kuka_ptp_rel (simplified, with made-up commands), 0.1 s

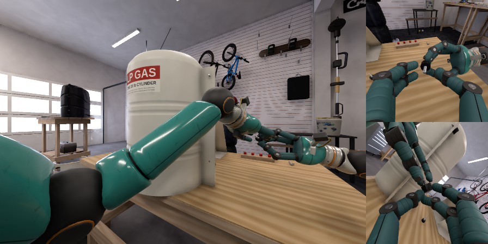R joints 67 82 -58 81 29 61 91, 604 -269 792, 42 89 20, 55 -42 72, 2, tips 0 -13 144, 12 17 147, -12 -5 141. L joints 84 5 -34 95 18 -61 105, 586 -237 810, 58 -71 -39, -78 -62 -2, 31, tips 0 24 145, 12 -24 146, -12 -24 146. Torso joints 262. Base. Head 1 0. Camera 174 2 858, 100 2 0, 2 -100 0

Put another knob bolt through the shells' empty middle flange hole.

R: GRIP(0.0)
L: PTP_REL {A1 -0.41, A2 0.35, A3 0.15, A4 1.42, A5 0.07, A6 -0.92, A7 0.07}
L: GRIP(31.4)
